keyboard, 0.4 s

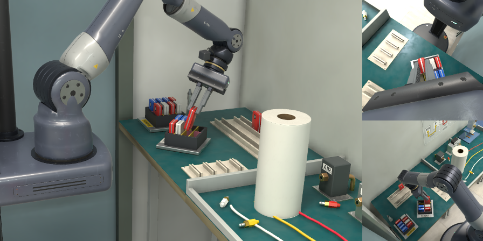R 58 551 1621, -40 82 -41, -90 -27 33, 15. Base. Camera 677, 1 34 94, 100 -3 0

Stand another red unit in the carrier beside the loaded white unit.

> a2 f11 w3 q1 x4
